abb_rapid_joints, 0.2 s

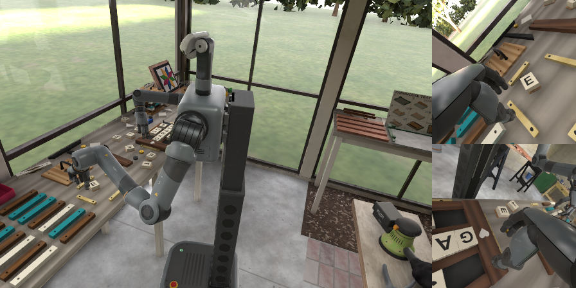R joints 8 59 -6 95 97 -101 -95, 427 -392 927, -2 0 -100, -35 94 0, 54, tips 17 11 124, 27 82 125, 6 82 125, -13 40 66. L joints 13 24 -24 111 29 -74 0, 551 120 935, 0 0 -100, -81 59 0, 45, tips 17 -16 124, 26 -77 125, 6 -78 125, -13 -40 67. Torso joints 746. Base. Camera -53 1026 1744, 3 -86 -51, -99 -8 8
T_ROB_R: MoveAbsJ [7.8,59.4,-6.4,95.1,97.0,-100.7,-95.1], vmax, fine, tool0;
T_ROB_R: g_MoveTo 53.8;
T_ROB_R: Set_thumb [16.7,11.3,123.6];
T_ROB_R: Set_index [26.7,81.5,124.7];
T_ROB_R: Set_middle [5.6,81.8,124.8];
T_ROB_R: Set_ring [-13.1,40.4,66.4];
T_ROB_L: MoveAbsJ [13.0,24.0,-24.1,111.3,29.0,-73.8,-0.1], vmax, fine, tool0;
T_ROB_L: g_MoveTo 44.5;
T_ROB_L: Set_thumb [16.6,-16.2,123.6];
T_ROB_L: Set_index [26.3,-76.9,124.6];
T_ROB_L: Set_middle [5.6,-77.5,124.8];
T_ROB_L: Set_ring [-13.1,-40.2,66.6];
Set_torso [746.3];
Set_base [0.0,0.0,0.0];

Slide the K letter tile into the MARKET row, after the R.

T_ROB_R: MoveAbsJ [18.2,55.5,-15.7,90.9,94.2,-102.0,-97.3], vmax, fine, tool0;
T_ROB_R: g_MoveTo 54.1;
T_ROB_R: Set_thumb [16.9,11.0,123.6];
T_ROB_R: Set_index [26.3,81.7,124.7];
T_ROB_R: Set_middle [5.6,82.0,124.8];
T_ROB_R: Set_ring [-13.2,40.5,66.5];
T_ROB_L: MoveAbsJ [12.9,24.0,-24.0,111.3,29.1,-73.8,-0.2], vmax, fine, tool0;
T_ROB_L: g_MoveTo 44.8;
T_ROB_L: Set_thumb [16.6,-15.5,123.5];
T_ROB_L: Set_index [26.2,-77.1,124.6];
T_ROB_L: Set_middle [5.6,-76.9,124.8];
T_ROB_L: Set_ring [-13.1,-40.2,66.7];
